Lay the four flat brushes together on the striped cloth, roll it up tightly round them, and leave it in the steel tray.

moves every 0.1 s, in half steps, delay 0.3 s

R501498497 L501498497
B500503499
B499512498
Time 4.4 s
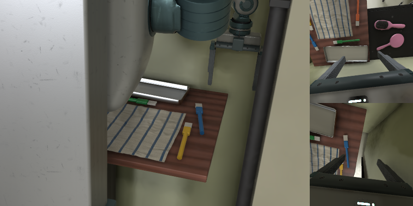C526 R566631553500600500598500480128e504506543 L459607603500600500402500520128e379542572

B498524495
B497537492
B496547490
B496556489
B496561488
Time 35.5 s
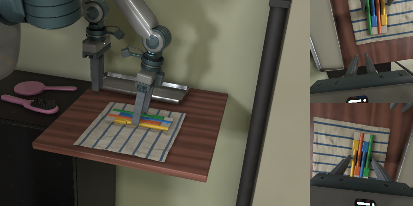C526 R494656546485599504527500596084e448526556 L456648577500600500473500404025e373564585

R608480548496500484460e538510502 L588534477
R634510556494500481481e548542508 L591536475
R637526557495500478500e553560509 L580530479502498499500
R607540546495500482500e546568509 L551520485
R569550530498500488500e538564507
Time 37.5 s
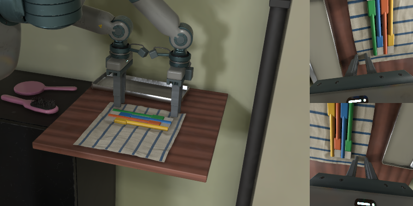C526 R523661559501600500527500596025e459537557 L475661572500600500473500404025e393572573

hold
R497500499500500500490 L497500499500500500490
R498500501500500500490 L498500501500500500490
R498500501500500500492 L498500501500500500492
R499500503500500500492 L499500503500500500492
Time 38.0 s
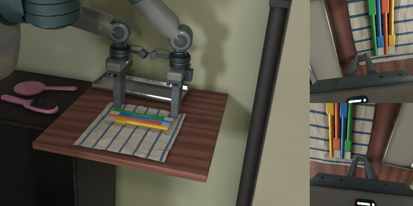C526 R523661559501600500527500596015e459537557 L475661572500600500473500404015e393572573

R499500503500500500495 L499502503500500500495
L499500503
R498494501 L498494501
R499486498 L497488499
R498478496 L495480496
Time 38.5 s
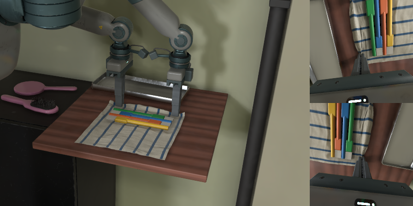C526 R523661560501600500527500596002e459537557 L476661573500600500473500404002e393572573

R496472493 L496474493
R495478491 L495476491
hold
R498494496 L496494497
L497498499
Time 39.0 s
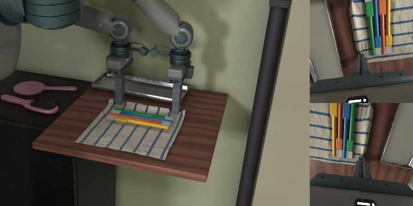C526 R523658559501600500527500596002e458535557 L475658572500600500473500404002e393570574

hold
hold
hold
hold
R496496497 L495498498
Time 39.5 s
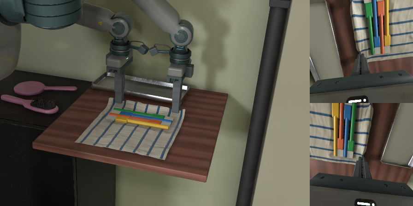C526 R523658559500600500527500596002e458534557 L475658572500600500473500404002e393570574

hold
hold
hold
R495488487 L494486489
R491476475 L492476477
R490464465 L488464466
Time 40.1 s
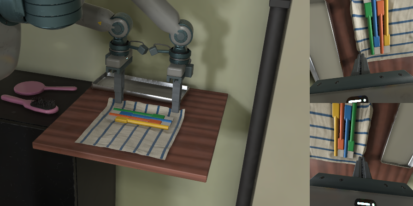C526 R523658559501600500527500596002e458534556 L475658572500600500473500404002e392570574

R486458458 L486458458
R486458453 L485454456
R485458451e497462495 L486456453
R485462449e497464495 L484460450
R484464447 L484466447
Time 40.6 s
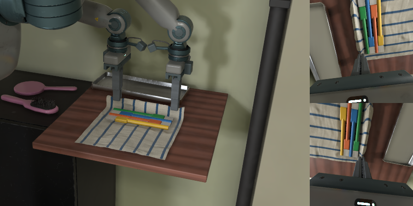C526 R522652553501600500527499596002e456529556 L473652566500600501473501404002e391567576

R482470443 L482470443
R481472444 L482474442
R482478442 L481478440499498498500
R481484440 L481484440
R481492440 L481492440
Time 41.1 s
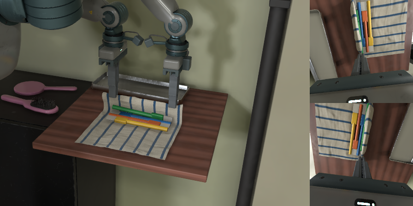C526 R519645542501600500527499596002e455522555 L471645556500600501473501404002e390563577

R482502442 L482502442498500501500
R484518447 L483518448
R487534455e523528504 L485534456
R490546465e523538505 L488546466
R492552473e523544505 L492552473
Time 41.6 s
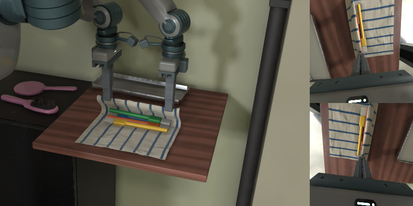C526 R516645531501600500527500596002e456521555 L467644545500600500473500404002e390564577

R494550481500500500500e519546505 L494550481
R494544489e514544504 L496546489
R494532494e506534503 L497530495
R496518497500500500514e505520502 L496518497500500500514
R497506495e503512501 L496506497
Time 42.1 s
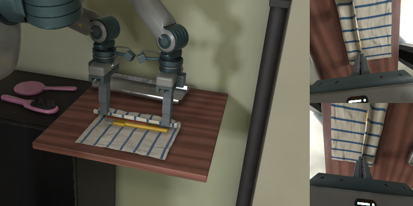C526 R514654526500600500527500596002e460529556 L466654540500600500473500404002e391570575

R496498493 L496500493
R493498479 L493500479
R487502464 L489502463
R486514453 L486514453
R484524447 L484522447
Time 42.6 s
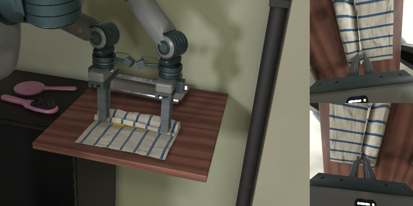C526 R514657525500600500527500596016e460532556 L466657538500600500473500404016e391572574

R483514445 L483514445
R482496442500500500509e511520499 L482498442499500498509
R481480440e512506498 L481482440
R480474438e511502499 L480474438
R480478435e517510498 L480478435
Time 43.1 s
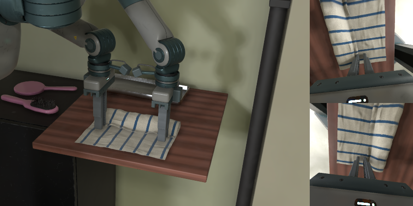C526 R511660515500600500527500596018e461538556 L463659529500600500473500404025e393575572

R479486434e517522498 L479486434
R479492434e521526497 L479492434
R481496440 L482494439
R487496455 L486496458
L491498475
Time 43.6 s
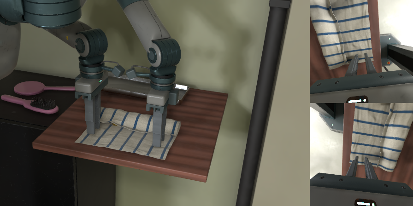C526 R508656503500600500527500596025e464540556 L460656516501600500473500404025e395575570

hold
R496498497
hold
hold
hold
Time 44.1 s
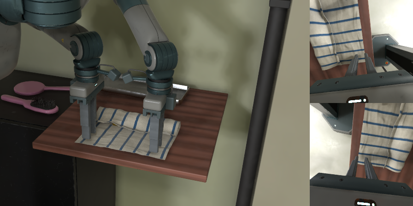C526 R506656497500600500527500596025e466543556 L458656511500600499473500404025e397576569

hold
R497500499 L499498498
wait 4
R498506501 L498508501503500501500
R499516503 L497518504
R499524503 L497526504
R499526503 L497528504
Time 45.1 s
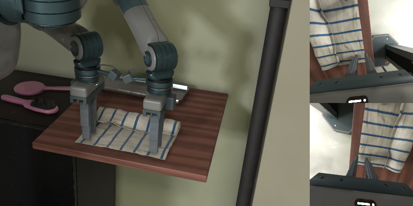C526 R506656497500600500527500596025e466543556 L458656511500600500473500404025e397576568

R498522501 L499524503
R497516499 L498518501
hold
hold
hold
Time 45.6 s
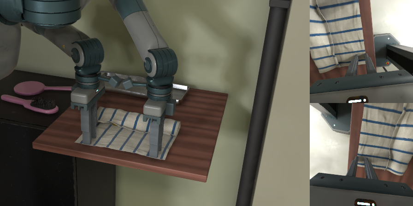C526 R506661498500600500527500596025e466548556 L458661511500600500473500404025e397579567

R499502498 L496502497
R498502496
R497502495 L497504495
R497502495500500500490 L497504495500500500490
R496502493500500500490 L496504493500500500490
R497502495500500500492 L497504495500500500492
R497502495500500500493 L497504495500500500493
R497502495500500500495 L495504496500500500495
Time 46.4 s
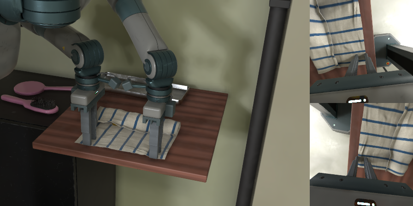C526 R506662498500600500527500596015e466549556 L458662511500600500473500404015e397579567

L496504493
R496502493 L496502493
R497496495 L495496496
R498488496e503484501 L496490497
R500480500 L498480501
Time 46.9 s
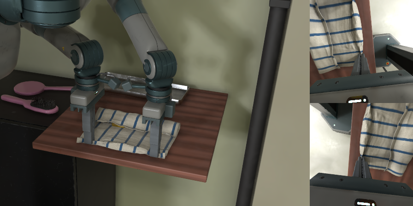C526 R506662497500600500527500596002e466549556 L458662510500600500473500404002e398579567

R501474502 L499474503
R499480503 L497478504
hold
R497494499
hold
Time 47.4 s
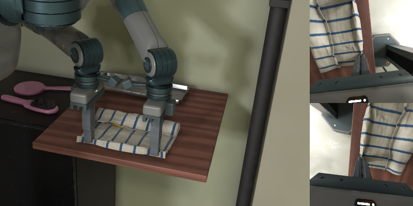C526 R506659497500600500527500596002e466546556 L458659510500600500473500404002e398578568

hold
hold
R500486509 L499486507
R503472519 L503472519
R508454532 L507454533
R510440543e478418498 L510440543
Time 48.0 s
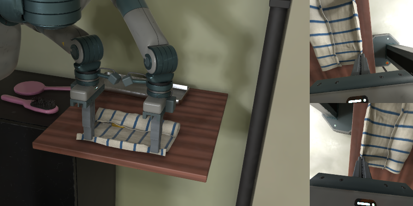C526 R506658497500600500527500596002e466545556 L458658511500600500473500404002e397577568

R512426551e475396496 L513424552
R514416559e469388490 L515416560
R518416566e464390488 L517416568
R520424573e460404486 L519424576
R522442586e463426486 L521442587
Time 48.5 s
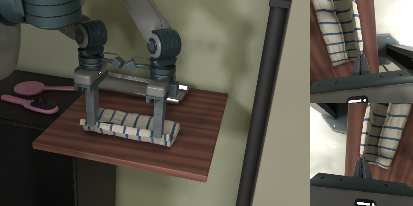C526 R509646506500600500527500596002e462529556 L461646520500600500473500404002e395569572

R525460596e465450490 L524462597
R527484604e473478497 L525484603
R527504604501500497500e482502501 L527504606
R526526600 L527526602
R524546594 L524546594
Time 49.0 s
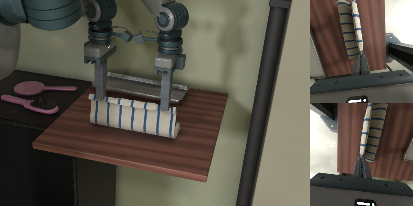C526 R513636523500600500527500596002e455514553 L465635537500600500473500404002e391560577

R522564581 L520566582
R516578566 L515580569
R511584544 L510586547
R506582524e524566510 L505584525
R500568504 L498570505
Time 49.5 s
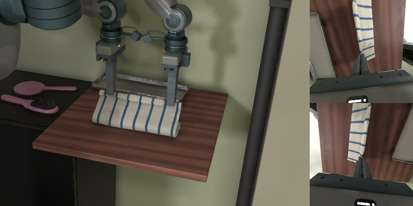C526 R519645542500600499527501596002e455522555 L471645556500600500473499404002e390564577

R497552495 L494554494
R497532490 L495532491
L496516493
hold
hold
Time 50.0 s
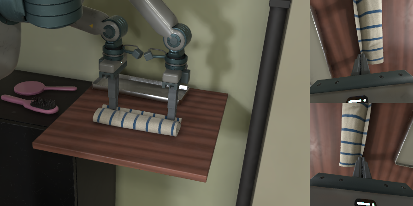C526 R519658544500600500527500596002e458532556 L471658558500600500473500404002e390572575

hold
hold
hold
hold
L497498499
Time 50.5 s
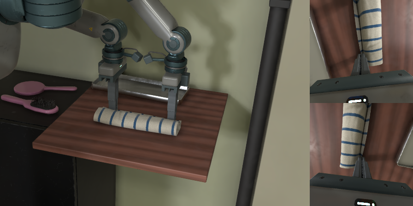C526 R519659544501600500527500596002e458533556 L471659558500600500473500404002e390573575

R498498501500500500514 L496498502500500500514
R499498503 L497498504
R499498507 L499498507
R502502520 L503502519
R506506531 L507506530
R509502541 L509502541
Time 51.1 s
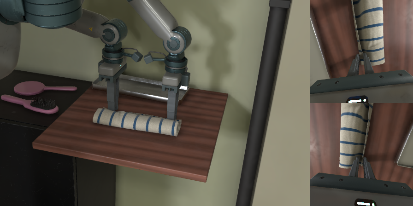C526 R520659544500600500527500596016e458533556 L471659559500600500473500404016e390573575

R511490544 L512492546
R508470535 L509470536
R503452521 L504452520
R499438507 L499438507
R498436496500500500540e493456495 L496436497500500500540
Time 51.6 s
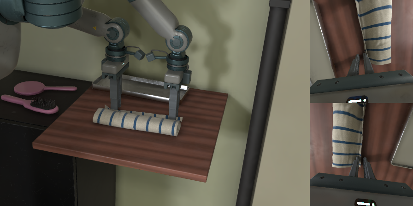C526 R521659552500600500527500596016e458534557 L473659566500600500473500404016e391572574

R498450476500500500540 L485452481500500500540
R501468456500500500540 L474470462500500500540
R499484436500500500540 L465484444500500500538
R499490428500502500538 L459490438
R497496424 L459494434
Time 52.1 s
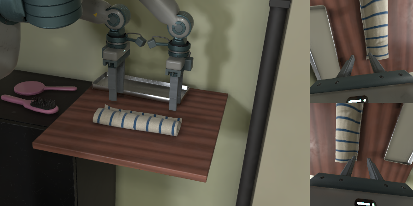C526 R522649550501600500527500596056e457526556 L472649565500600500473500404074e389566577

R495500425 L462498434
R492506431 L468506438
R490510441e524508498 L475512446
R492510461e520508498 L483510461
Re509504500
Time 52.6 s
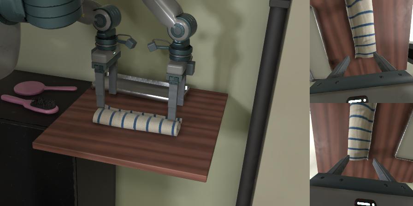C526 R522648536500600500527500596094e460525555 L465648553500600501473501404094e386566579

hold
hold
L497498499
hold
hold
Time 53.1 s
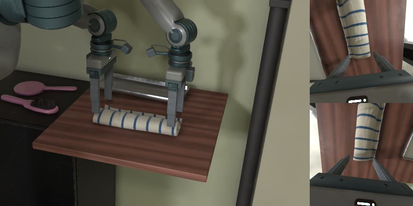C526 R521650532500600500527500596094e462525555 L463650548500600500473500404094e386568579

R498512496501498502500 L496512493
R497526495501496502500 L494526489498498501500
R499540494 L491540489
R499546494500496500500 L491548491
R502546495 L490548494500498500500
R502542495 L491544496
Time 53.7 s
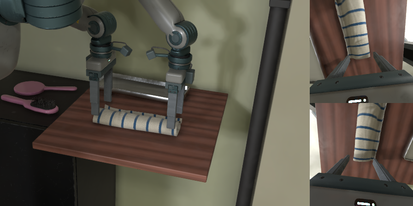C526 R521653531500600500526500597094e463528555 L463653547500600499474499403094e386570578

R501528497 L495528498
R500514500500500500472 L496516500500500500472
L498504501
R496500500500500500468 L500500500500500500465
R493498499 L501498497
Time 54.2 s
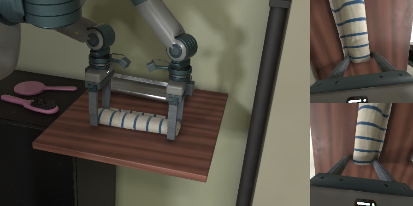C526 R522661531500600500525500597076e465535556 L462661546499600499475499403079e385575577

R493498499500500500490 L501498497502500499490
R493498499500500500490 L501498497502500499490
R495498498500500500490 L502498499500500500490
R496498500500500500490 L502498499500500500490
R496498502500500500490 L501498502500500500490
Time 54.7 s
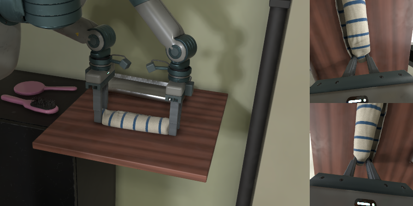C526 R521661531499600500525500597034e465535556 L462661546499600500475500403034e386575576

R497498504500500500490 L501498502500500500490
R497496504500500500493 L499498503500500500493
R498490501500500500493 L499490503500500500493
R498482501 L499482503
R499470503 L500472504
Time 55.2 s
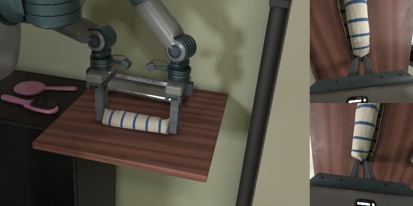C526 R521661532499600500525500597007e464535556 L463661547499600500475499403008e386575576

R498462505e498468496 L500464504
R499458507 L501460506
R499462507 L501462506
R498472505 L500472504
hold
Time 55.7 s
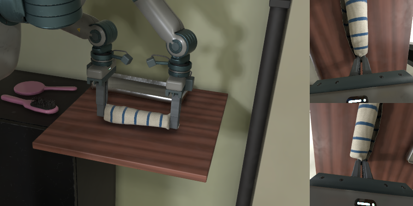C526 R521656533499600500525500597007e464530556 L463656548499600500475499403007e386572577

hold
R497496499
L499496498
hold
R496496505 L498496505
R494496517 L495496516
R490494531502502499500 L493496533501502497500
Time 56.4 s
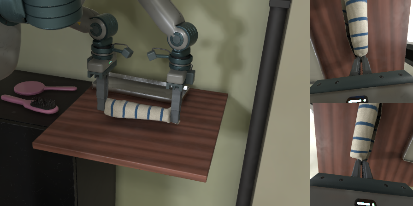C526 R521653534499600500525500597007e463528555 L463653549499600500475499403007e386570578

R487494543 L491494546
R483492553 L488492557501504497500
R482492562502504499500 L487490567502504499500
R481492572 L485490577504504498500
R478490581504504500500 L486490586504504498500
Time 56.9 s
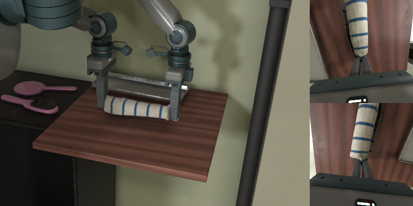C526 R520652540500600500526500597007e460527556 L462653555500600500474500404007e383569580

R478490588504504500500e469498501 L485490593
R478488592504506500500e469500501 L483490598503504496500
R480490596e471508502 L484488600503504496500
R485490597502506499500e479514503 L488488603504506498500
R494492597 L496490600
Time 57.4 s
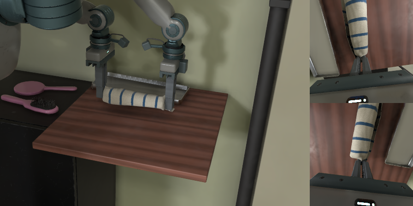C526 R517651556500600502529498596007e453527556 L460651572500600501471501404008e377566583

R503494597502504499500 L506492602504504498500
R514498595 L516494599
R521502591503502501500 L525496598
R523510583 L530504591
R524518573 L528518580
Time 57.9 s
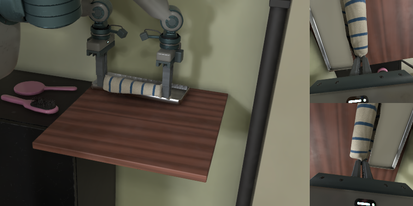C526 R516650575501600502531497595007e450530556 L459650593501600503468503405007e375564584

R519530560 L524530564
R516536550502500499500 L518540549
R512536542 L515538540
R510530535 L513532536
R508520532 L511522533
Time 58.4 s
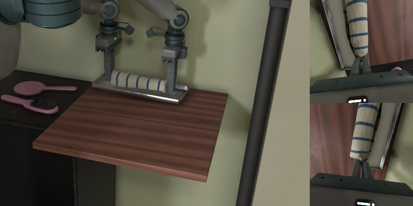C526 R521654590501600503532497595007e456539557 L464654609501600503468503405007e384566580

R506516524 L509516525
R504510516 L506512515
hold
R499500503
hold
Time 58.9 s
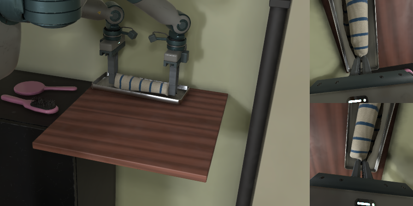C526 R523659596501600503532497595007e460545557 L466659616501600503468503405007e392570574

hold
R497498499
R497498499500500500509 L498496496500500500509
hold
R497496499500500500518 L498494496500500500522
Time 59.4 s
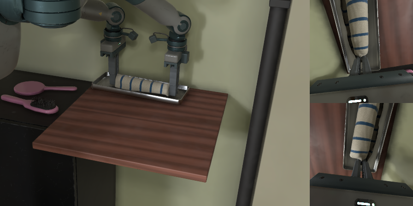C526 R523660597501600503532496595007e460546557 L467660616502600504468504405007e393570573

R501494497
L494496497
R504494495 L492494498
R504490495 L488490500
R506472494 L487472501
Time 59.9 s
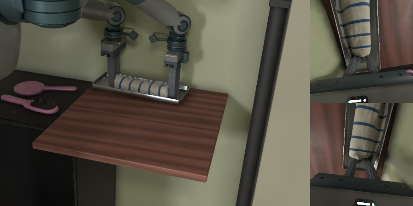C526 R523659597501600503532497595032e460546557 L467659616501600503468504405032e393570573

R508450493 L486450499
R509422484 L480422493
R506406469e492430498 L473404480
R501402447 L462402459
R493410426 L455410438
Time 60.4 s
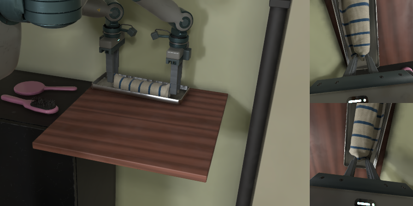C526 R525654596501600503532496595032e460542557 L465653616502600504468504405032e389566577

R489420410 L449422421
R485430403 L448430414
R483438407 L452438417
R486448416 L457446426
R490464441 L469464448
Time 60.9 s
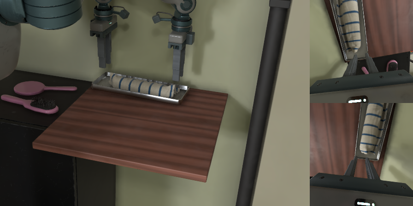C526 R524636583502600504532496595032e454524555 L457636605502600504468505405032e373556587

L484480470
hold
hold
hold
L498498496
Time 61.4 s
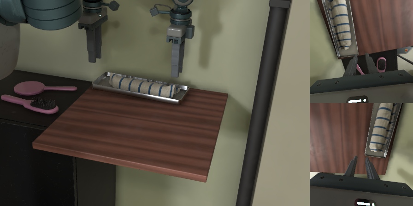C526 R523630572501600504532496595032e451517554 L452629596502600504468504405032e366552589

hold
hold
R498496496
hold
hold
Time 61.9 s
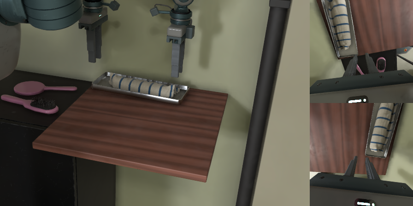C526 R523630572501600503532497595032e451517554 L452629596501600503468504405032e366552589

hold
R498508517503500501536 L510508515502502499534
R499520539506500499500 L523520533504502498500
R501536568508500498500 L539536558507500496500
R503546588510500497500e515550510 L550546575510500497500
R502558595511500496500e520562512 L556558581511500496500
R500564591511500496500e524562510 L553566576511500496500
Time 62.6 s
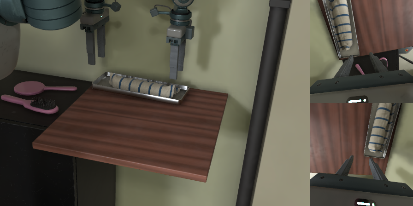C526 R523632577501600505532494595068e452519554 L455632600502600505468505406066e369553588

R498568567511500496500 L543568556511500496500
R496562543510500497500 L526562534511500496500
R496542518 L511544517
hold
hold
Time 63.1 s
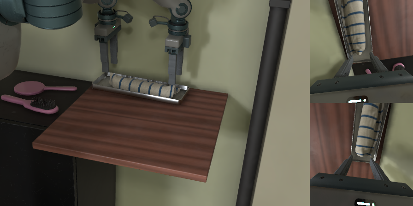C526 R523645593503599512532488594068e455530556 L465645614504599511468512406066e381561583

hold
hold
hold
R500512500 L497510499
R500526500 L495522503
R502540499 L495538503
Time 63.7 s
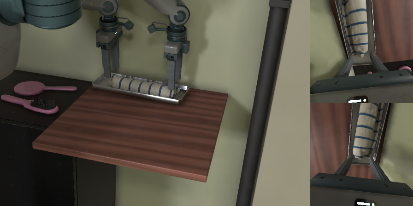C526 R523648594504599513532486594068e456532556 L465648615505599513468514406066e381563582

R502544499 L495544503
R500544500502500499500 L496546500501500502500
R499540498 L497538499
R499528498 L496528497
R499516498500500500478 L496516497500500500480
